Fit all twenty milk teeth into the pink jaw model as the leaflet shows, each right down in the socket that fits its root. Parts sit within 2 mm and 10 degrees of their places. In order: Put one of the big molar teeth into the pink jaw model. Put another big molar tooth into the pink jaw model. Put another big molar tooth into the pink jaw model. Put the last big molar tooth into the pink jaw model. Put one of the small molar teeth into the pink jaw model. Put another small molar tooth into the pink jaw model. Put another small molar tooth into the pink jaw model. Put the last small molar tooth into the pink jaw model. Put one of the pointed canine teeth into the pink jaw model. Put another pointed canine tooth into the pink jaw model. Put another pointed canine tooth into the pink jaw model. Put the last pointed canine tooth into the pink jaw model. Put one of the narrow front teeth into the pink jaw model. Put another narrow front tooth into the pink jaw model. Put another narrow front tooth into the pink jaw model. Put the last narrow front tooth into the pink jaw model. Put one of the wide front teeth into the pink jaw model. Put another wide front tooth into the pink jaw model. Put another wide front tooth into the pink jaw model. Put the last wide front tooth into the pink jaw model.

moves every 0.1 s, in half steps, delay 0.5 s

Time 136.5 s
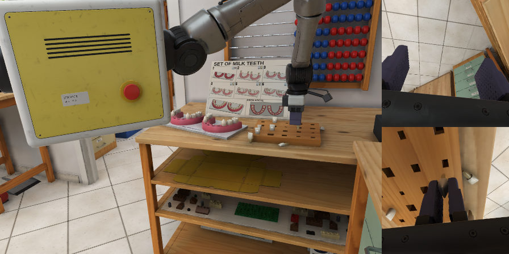C519 R589579492501600501464501407012e574462449 L398515512500600500593500536094e330480469

R368500559502484501500
R368502562501484503500
R369502560499484502500e502550566
R373504558500484500500e504566567
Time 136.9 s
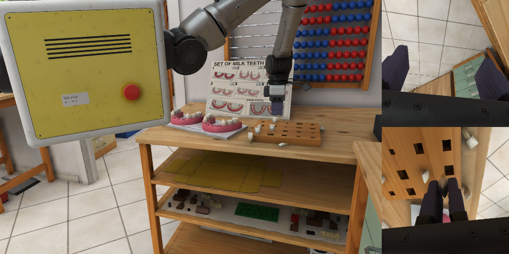C519 R568575502501600500472500404012e569459462 L398515512500600500593500536094e330480469

R392510548502486501500e506576559
R417520539502490501500
R451526523
R478530512
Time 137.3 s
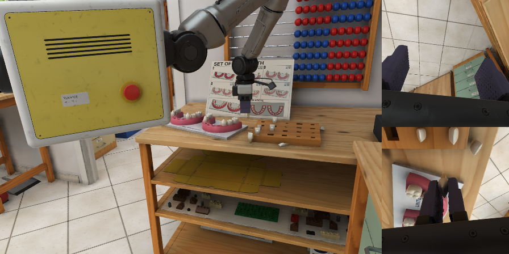C519 R541575515500600500484500401012e568465476 L398515512500600500593500536094e330480469

R492524504
R499516502500498500500
hold
hold
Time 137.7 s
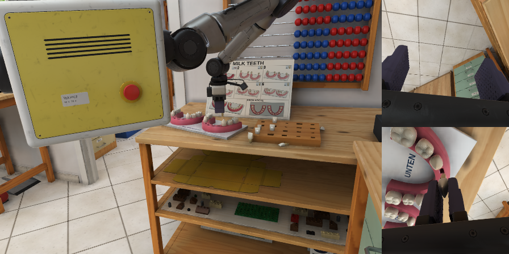C519 R520578524501600500492500400012e570481486 L398515512500600500593500536094e330480469

hold
R501510498498500499500
R503522499
R503528499498500499500
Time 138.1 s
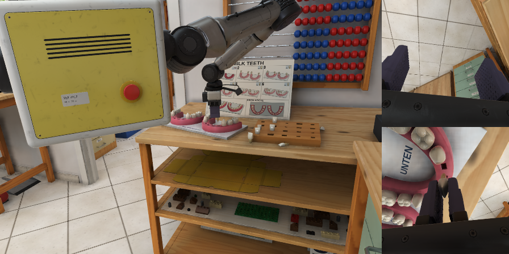C519 R519583525501600500493500400012e571485487 L398515512500600500593500536094e330480469

R501526498
R501524498
R500524500
R500520500
